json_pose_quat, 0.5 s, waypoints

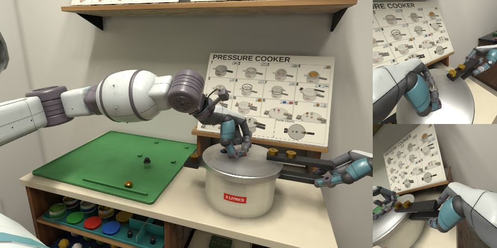R 828 -326 108, -21 80 -57, 97 25 0, 11, tips 23 36 154, 25 80 154, 9 55 78. L 773 -125 143, 2 -41 -91, -100 6 -4, 8, tips 26 -38 133, 26 -79 135, 9 -54 84. Base. Camera 137 -352 455, 79 52 -32, 56 -83 1
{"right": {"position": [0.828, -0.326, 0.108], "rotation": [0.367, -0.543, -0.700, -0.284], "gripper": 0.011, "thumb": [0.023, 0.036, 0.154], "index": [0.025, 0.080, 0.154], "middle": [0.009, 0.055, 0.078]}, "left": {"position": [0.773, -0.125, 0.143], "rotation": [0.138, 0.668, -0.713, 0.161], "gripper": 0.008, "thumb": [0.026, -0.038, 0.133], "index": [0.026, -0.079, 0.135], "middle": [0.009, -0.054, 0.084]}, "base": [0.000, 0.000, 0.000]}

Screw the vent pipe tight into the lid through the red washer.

{"right": {"position": [0.828, -0.326, 0.109], "rotation": [0.369, -0.539, -0.702, -0.283], "gripper": 0.000, "thumb": [0.025, 0.066, 0.143], "index": [0.028, 0.051, 0.143], "middle": [0.009, 0.056, 0.079]}, "left": {"rotation": [0.157, 0.579, -0.787, 0.144], "gripper": 0.000, "thumb": [0.026, -0.055, 0.125], "index": [0.030, -0.061, 0.126], "middle": [0.009, -0.055, 0.079]}, "base": [0.000, 0.000, -0.001]}
